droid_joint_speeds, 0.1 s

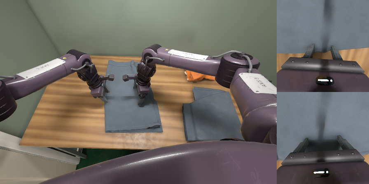R joints 65 32 -85 77 -68 -9 40, 511 -111 839, 0 21 -98, 100 -1 0, 100. L joints 75 16 -101 59 -63 6 28, 548 58 837, -5 -21 -98, -96 27 -1, 55. Torso joints 797. Base. Head -14 57. Camera 123 -18 1494, 52 -13 -84, -25 -97 0

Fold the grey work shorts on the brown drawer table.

[0.00, 0.00, 0.00, 0.00, 0.00, 0.00, 0.00, 0.09, 0.00, 0.00, 0.00, 0.00, 0.00, 0.00, 0.00, 0.50, 0.000, 0.000, 0.000, 0.00, 0.00, 0.00]
